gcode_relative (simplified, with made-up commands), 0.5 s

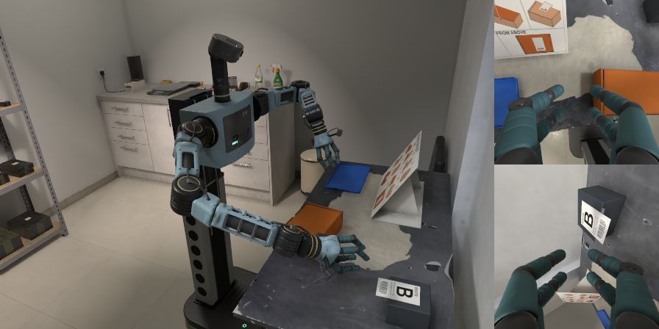R 666 -276 185, 71 57 -41, -47 -5 -88, 29, tips 19 -22 131, 19 23 131, -19 22 131, -19 -23 131. L 421 214 227, 42 -14 -90, -6 -99 12, 34, tips 18 25 131, 19 -25 131, -19 -26 131, -19 25 132. Base. Camera 852 -1106 856, -49 77 -41, 86 51 -7

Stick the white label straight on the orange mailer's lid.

T1 G91 G1 X10.6 Y8.3 Z-67.7 A0.3 B-0.2 C1.1 S29.1
